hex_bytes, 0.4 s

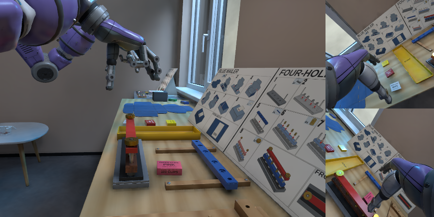R -70 27 496, 21 98 4, 85 -20 49, 96, tips 15 -12 123, 24 105 124, 6 106 125, -10 40 66. L -163 3 842, 0 100 0, -98 0 -18, 96, tips 15 12 123, 24 -105 124, 6 -106 125, -10 -40 66. Base. Camera 247, 1 19 98, 100 -4 0

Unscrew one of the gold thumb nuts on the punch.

51968C9459E185D997000800800800800800800800800800800800800800800800800800800000800800800800800800800800800800800800800800800
